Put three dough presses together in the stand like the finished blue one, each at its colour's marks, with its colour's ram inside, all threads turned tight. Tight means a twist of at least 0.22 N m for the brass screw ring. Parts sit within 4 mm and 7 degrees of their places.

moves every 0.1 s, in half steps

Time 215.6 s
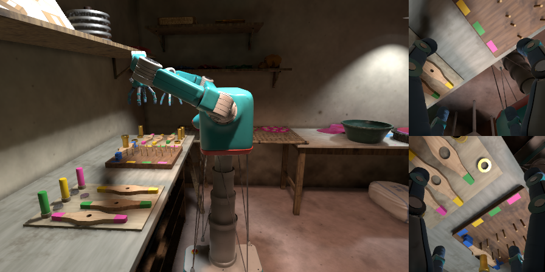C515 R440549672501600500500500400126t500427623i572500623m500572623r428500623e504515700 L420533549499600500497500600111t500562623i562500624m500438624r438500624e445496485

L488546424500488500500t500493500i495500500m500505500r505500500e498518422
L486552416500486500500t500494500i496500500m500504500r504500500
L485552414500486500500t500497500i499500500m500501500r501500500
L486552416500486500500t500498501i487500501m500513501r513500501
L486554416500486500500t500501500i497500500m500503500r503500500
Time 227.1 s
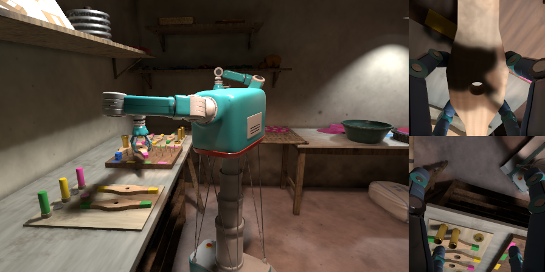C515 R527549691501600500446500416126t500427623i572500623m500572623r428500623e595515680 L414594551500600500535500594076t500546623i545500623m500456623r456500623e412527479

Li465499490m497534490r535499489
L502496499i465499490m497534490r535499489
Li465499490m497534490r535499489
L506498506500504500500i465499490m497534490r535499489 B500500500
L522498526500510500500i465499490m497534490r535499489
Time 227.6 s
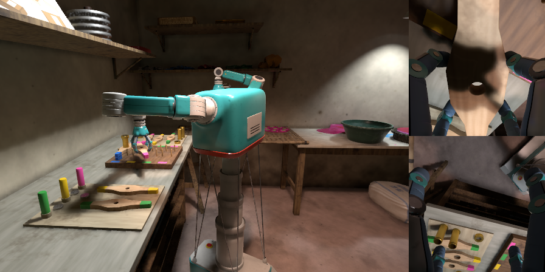C515 R527549691501600500446500416126t500427623i572500623m500572623r428500623e596515679 L415595552500600500537500593076t500546623i545500623m500456623r456500623e412527479

L542496549500518500500i465499490m496534490r535499489
L555500572500526500500i465499490m496534490r535499489
L562504586500532500500i465499490m496534490r535499489
R500498500 L564502588502532499500i465499490m496534490r535499489
L568498586502532499500i465499490m496534490r535499489
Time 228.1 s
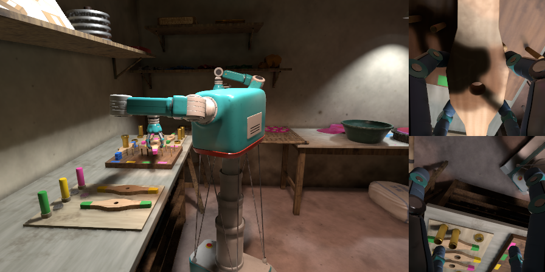C515 R527549691501600500446500416126t500427623i572500623m500572623r428500623e595515679 L431595573500600500560500580076t500546623i545500623m500456623r456500623e410531501

L568500586500532500500i465499490m496534490r535499489
L562502580500530500500t500478495i466499490m496534489r535499488
R500498500 L550502565502524499500i466499490m496534489r535499488e524502574
L534498543502516499500i466499490m496534489r535499488
R503496497 L517496519502508499500i466499490m496534490r535499489
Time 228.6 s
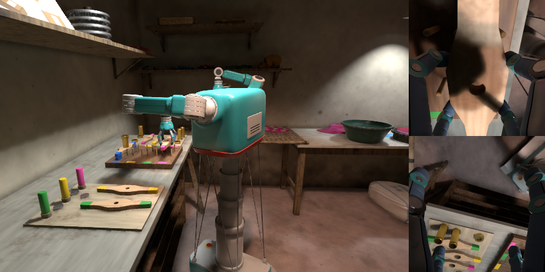C515 R527549692501600500446500416126t500427623i572500623m500572623r428500623e595515680 L444596591501600500576500565076t500546623i545500623m500456623r457500623e416532524

Li466499490m496534490r534499489
Lt500479496i466499490m496534490r534499489
Li466499491m496534490r534499489
L502502499i466499491m496534490r535499489
L504516499499500503500i466499491m496534490r535499489
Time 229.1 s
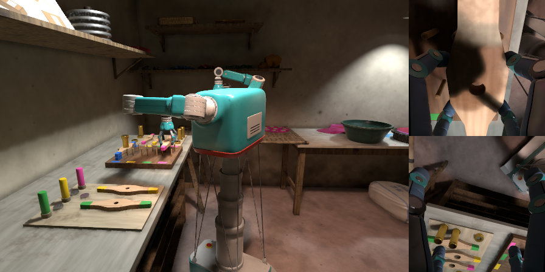C515 R527549691501600500446500416126t500427623i572500623m500572623r428500623e595515680 L444597591500600501576499565076t500546623i545500623m500456623r457500623e416533524

L504524499i466499491m496534490r535499489
L502524499i466499491m496534490r535499489
L501522497i466499491m496534490r535499489
L501524497i466499491m496534490r535499489
L500530500i466499491m496534490r535499489
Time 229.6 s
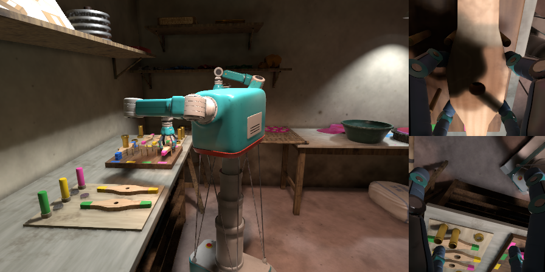C515 R527549691501600500446500416126t500427623i572500623m500572623r428500623e595515680 L444605591500600500576500565076t500546623i545500623m500456623r457500623e416537525

R502498499 L502540499i466499491m496534490r535499489
L502540499i466499491m496534490r535499489
L501528497i466499491m496534490r535499489
L501516497i466499491m496534490r535499489
Li466499491m496534490r535499489
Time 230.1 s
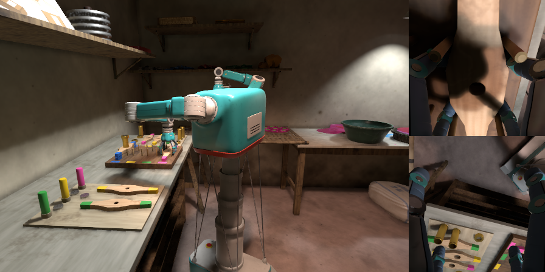C515 R527549691501600500446500416126t500427623i572500623m500572623r428500623e595515680 L444613591500600500576500564076t500546623i545500623m500456623r457500623e417542526

Li467499491m496534490r534499489
Li467499491m496534490r535499489
Li467499491m496534490r535499489
L500498500i467499491m496534490r535499489
Li467499491m496534490r534499489
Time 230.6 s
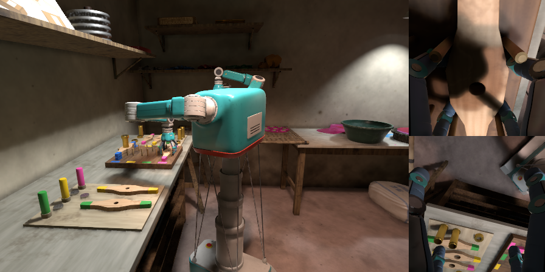C515 R527549691501600500446500416126t500427623i572500623m500572623r428500623e595515680 L444613591500600500576500564076t500546623i545500623m500456623r457500623e417542526

L502498499i467499491m496534490r534499489
Li467499491m496534490r534499489
L500496500i467498491m496534490r535499489
Li467498491m496534490r535499489
Li467498491m496534490r534499489
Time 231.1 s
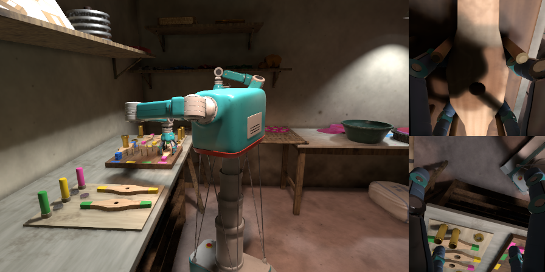C515 R527549691501600500446500416126t500427623i572500623m500572623r428500623e595515680 L444613591500600500576500564076t500546623i545500623m500456623r457500623e417542526

Li467498491m496534490r534498489
L502498499t500483497i473499494m497528493r528499493
Lt500493500i489499499m498511499r511499499
Lt500501500i501500500m500499500r499500500
Lt500502500i502500500m500498500r498500500
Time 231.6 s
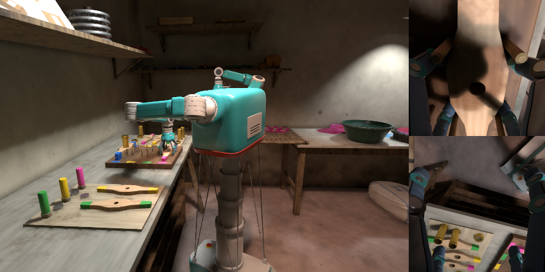C515 R527549691501600500446500416126t500427623i572500623m500572623r428500623e595515680 L444613591500600500576500564080t500547623i547500623m500455623r455500623e417542526

Lt500503500i503500500m500497500r497500500
Lt500503500i503500500m500497500r497500500
Lt500503500i503500500m500497500r497500500
Lt500501500i502500500m500497500r497500500
L502494499
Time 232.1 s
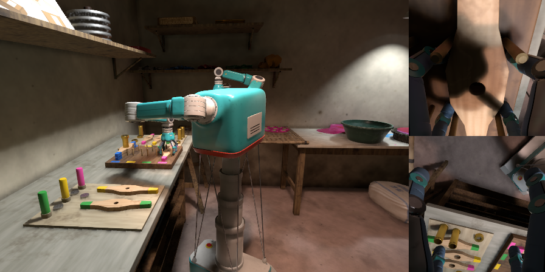C515 R527549691501600500446500416126t500427623i572500623m500572623r428500623e595515680 L444613591500600500576500564087t500551623i550500623m500451623r451500623e417542526

L502472499
L501444496t500502500i503500500m500497500r497500500
L495428479500492500500t500505500i505500500m500495500r495500500
L489426457500484500500t500504500m500495500r495500500
L483450434500474500500
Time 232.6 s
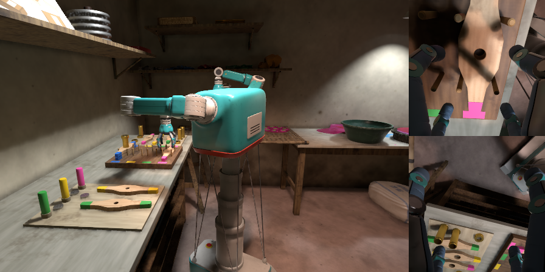C515 R527549692501600500446500416126t500427623i572500623m500572623r428500623e595515680 L442598584499600501571500571096t500555623i554500623m500446623r446500623e415534520

L477484417500466500500
L475502411497462499500
L477504409497462499500
L477504409500462500500
L477506409500462500500
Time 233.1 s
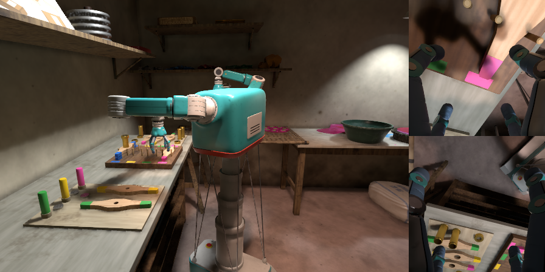C515 R527549692501600500446500416126t500427623i572500623m500572623r428500623e595515680 L435599560500600501541499591097t500555623i555500623m500445623r445500623e410531496

L477506409498462501500
L475504409498464501500
L475504409500464500500e520480406
L477504409500462500500e527478408
L477504411500462500500
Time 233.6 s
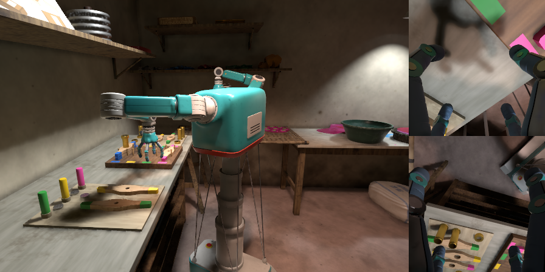C515 R527549691501600500446500416126t500427623i572500623m500572623r428500623e595514680 L428601535500600500506500600097t500555623i555500623m500445623r445500623e414528469

L477504409498462501500
L475504409498462501500
L475504411500464500500
L475504411500464500500
L475504409500462500500
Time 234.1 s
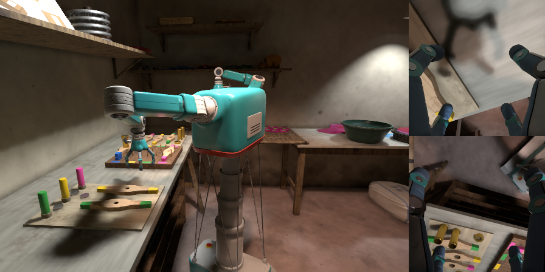C515 R527549691501600500446500416126t500427623i572500623m500572623r428500623e595515680 L421602510500600500470500596097t500555623i555500623m500445623r445500623e428522445

L475504411500462500500
L475504411498464501500
L475504409498464501500
L475506411500464500500
L483520434500472500500
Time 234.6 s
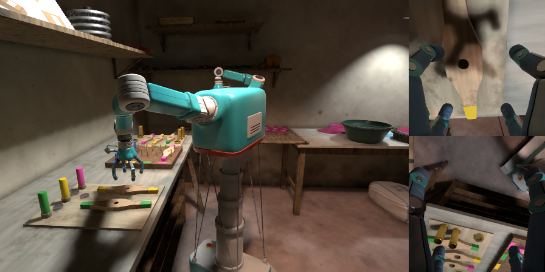C515 R527549691501600500446500416126t500427623i572500623m500572623r428500623e595515680 L415605485500600500440500580097t500555623i555500623m500445623r445500623e444513432

L491534461500484500500
L494526483
L499508496498498501500
hold
hold
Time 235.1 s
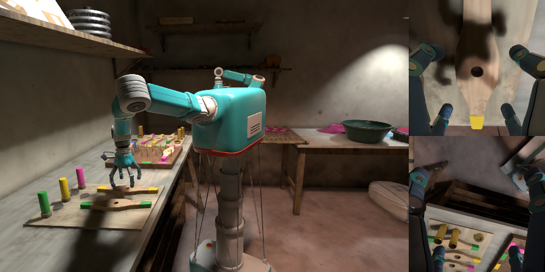C515 R527549691501600500446500416126t500427623i572500623m500572623r428500623e595514680 L414609482500600500436500576097t500555623i555500623m500445623r445500623e445514432

hold
hold
hold
L501498502
hold
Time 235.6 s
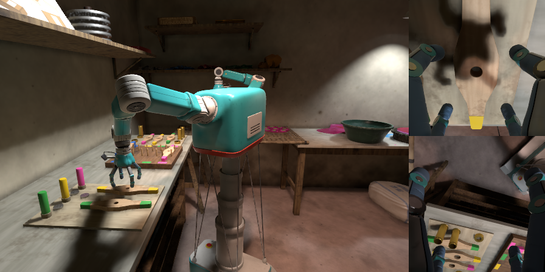C515 R527549691501600500446500416126t500427623i572500623m500572623r428500623e595514680 L414609482500600500436500577097t500555623i555500623m500445623r445500623e444514432

hold
hold
L504518499502500499500
L505538496
L503544497
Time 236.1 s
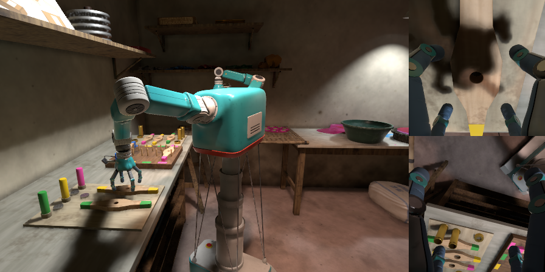C515 R527549691501600500446500416126t500427623i572500623m500572623r428500623e595514680 L414615482500600500436500577097t500555623i555500623m500445623r445500623e443516432

L502538499
L502522499
hold
hold
hold
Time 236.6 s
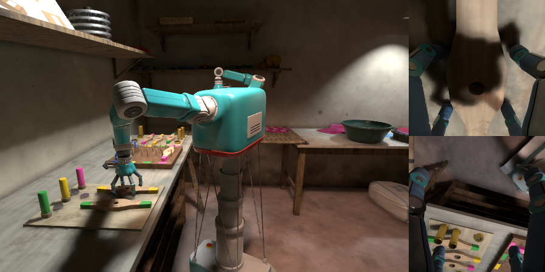C515 R527549691501600500446500416126t500427623i572500623m500572623r428500623e595514680 L414619482500600500436500577097t500555623i555500623m500445623r445500623e440519433

Lt500492500i491500500m500509500r508500500
Li488500500m500512500r512500500
Lt500490500i489500500m500511500r512500500
L500498500t500498500i497500500m500503500r503500500
Lt500491499i486500498m500513498r513500498
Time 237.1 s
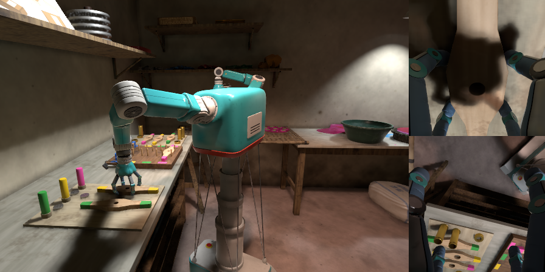C515 R527549691501600500446500416126t500427623i572500623m500572623r428500623e595514680 L414619482500600500436500577080t500547623i546500623m500454623r454500623e440519433

Lt500481497i472500494m500527494r527500494
Lt500476495i465500490m500534490r535500490
Lt500478496i467500492m500531492r532500492
Lt500478495i467500490m500532491r533500491
Lr532500491
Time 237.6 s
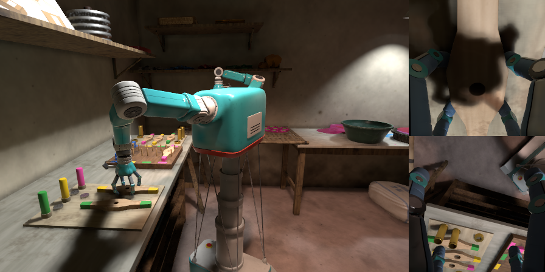C515 R527549691501600500446500416126t500427623i572500623m500572623r428500623e595514680 L414620482500600500436500577076t500545623i544500623m500456623r456500623e440519433

L501484502i468500491
L501460504500498500500
L498442520500490500500t500479496m500531492r531500492
L493434547500480500500
L489444572500472500500
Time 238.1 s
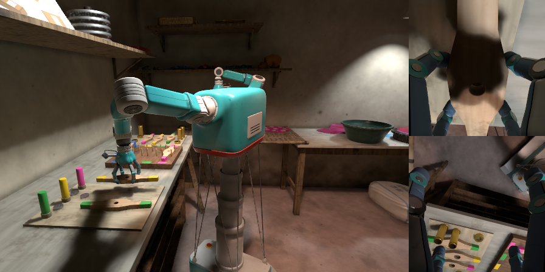C515 R527549691501600500446500416126t500427623i572500623m500572623r428500623e595514680 L413607489500600500428499569076t500545623i544500623m500456623r456500623e442516433

L488466587500468500500
L489480591500464500500e441526550
L487484591500464500500e440524559
L487484591500464500500e442524565
L489486591500464500500
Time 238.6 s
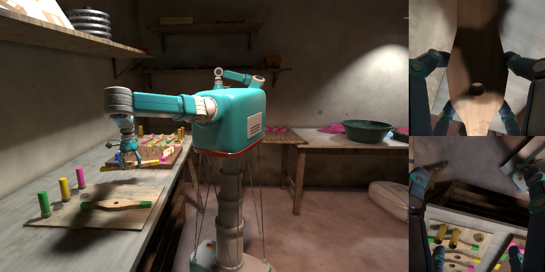C515 R527549691501600500446500416126t500427623i572500623m500572623r428500623e595515680 L410602515500600500409500541076t500545623i544500623m500456623r456500623e427522447

L489486591500464500500
L490484592500462500500
L488484593500462500500
L487484591500464500500
L489484591501464502500
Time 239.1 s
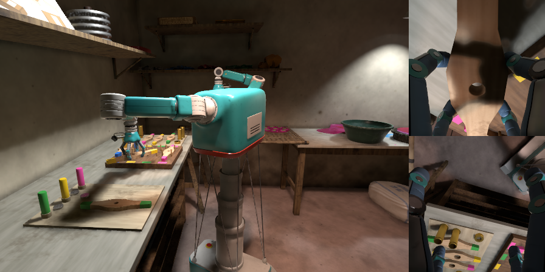C515 R527549691501600500446500416126t500427623i572500623m500572623r428500623e595515680 L406599540500600500400500507076t500545623i544500623m500456623r456500623e415528468

L489486591501464502500
L489486591500464500500e482506587
L489484591500464500500e487500591
L489484591501464502500
L489484589501464502500
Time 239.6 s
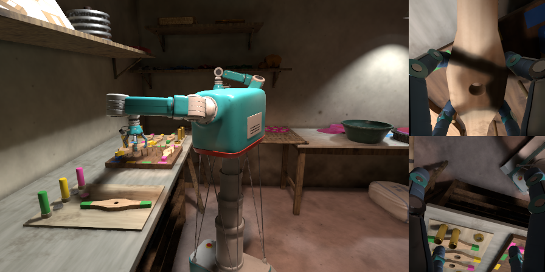C515 R527549692501600500446500416126t500427623i572500623m500572623r428500623e595515680 L403595566500600500404500473076t500545623i544500623m500456623r456500623e410529492

L487484591500464500500
L487484591500464500500
L489484591501464502500
L489484591501464502500
L492496575501470502500
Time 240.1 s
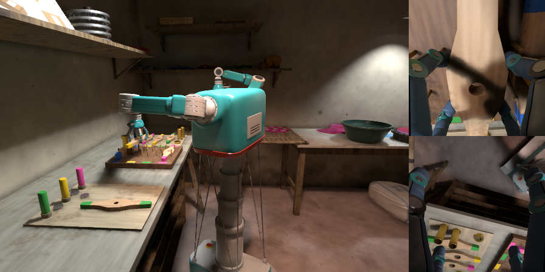C515 R527549692501600500446500416126t500427623i572500623m500572623r428500623e595515680 L399592591500600500419500442076t500545623i544500623m500456623r456500623e414531518

L495518546500482500500
L497524522502490499500
L498512507
L500500500501500502500
hold
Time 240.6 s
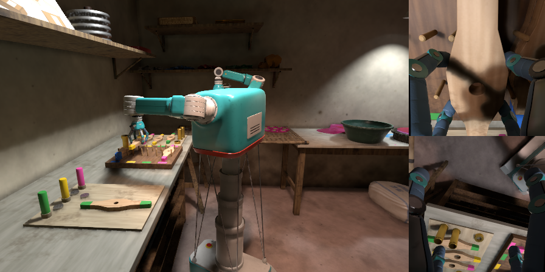C515 R527549692501600500446500416126t500427623i572500623m500572623r428500623e595515680 L398596596500600500423500436076t500545623i544500623m500456623r456500623e417534526

hold
hold
hold
L503496497
hold
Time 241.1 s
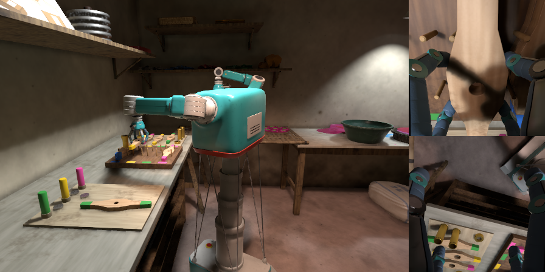C515 R527549692501600500446500416126t500427623i572500623m500572623r428500623e595515680 L399596595500600500423500437076t500545623i544500623m500456623r456500623e417534525

L501496497
hold
Lt500480496i469500492m500530492
L502498499
L504510501
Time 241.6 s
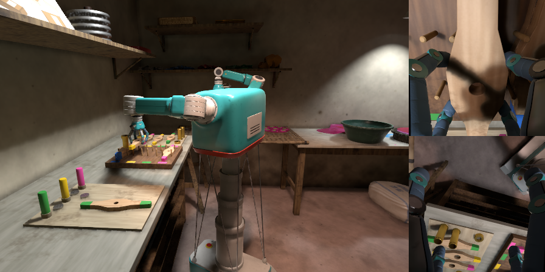C515 R527549691501600500446500416126t500427623i572500623m500572623r428500623e595515680 L399596595499600500423500437076t500545623i544500623m500456623r456500623e416534525

L507522502501498502500
L505524502
L504520501501500502500
L502522499
L502528499
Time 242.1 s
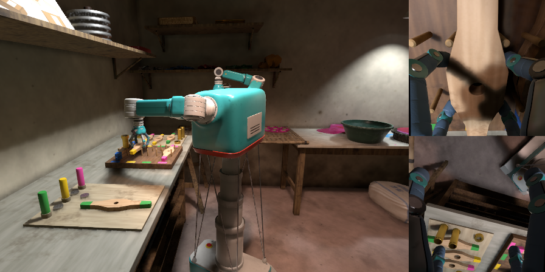C515 R527549691501600500446500416126t500427623i572500623m500572623r428500623e595515680 L399604596498600501423499436076t500545623i544500623m500456623r456500623e417537526

L501538497
L501542497
L502532499
L502518499
hold
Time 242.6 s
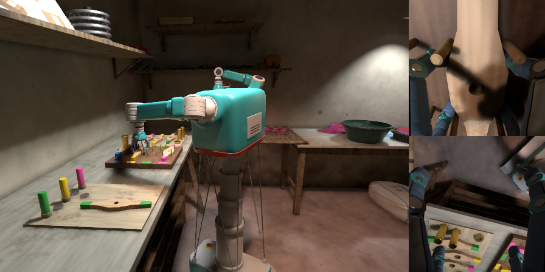C515 R527549691501600500446500416126t500427623i572500623m500572623r428500623e595515680 L399613596498600501423499436076t500545623i544500623m500456623r456500623e418543527

hold
hold
Lt500484497i476500495m500523495r524500495
Lt500495499i492500499m500508499r508500499
Lt500501500i501500500m500499500r499500500
